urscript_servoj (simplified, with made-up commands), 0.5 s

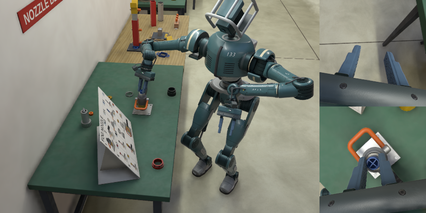R joints 53 68 -43 122 -110 91 41, 449 -306 143, 37 3 -93, 8 -100 0, 22. L joints 110 57 -117 134 51 -81 -79, 448 252 137, 60 22 -77, 33 -94 -1, 44. Torso joints 342. Base. Camera 1491 746 1114, -61 -53 -59, -65 76 -1
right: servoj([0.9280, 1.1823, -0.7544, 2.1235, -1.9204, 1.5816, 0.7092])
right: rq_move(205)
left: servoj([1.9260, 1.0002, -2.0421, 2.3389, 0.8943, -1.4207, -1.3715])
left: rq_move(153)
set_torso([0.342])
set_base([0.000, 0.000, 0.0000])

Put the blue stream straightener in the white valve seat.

right: servoj([0.9239, 1.1840, -0.7538, 2.1193, -1.9132, 1.5749, 0.7038])
right: rq_move(174)
set_base([0.000, 0.000, -0.0002])
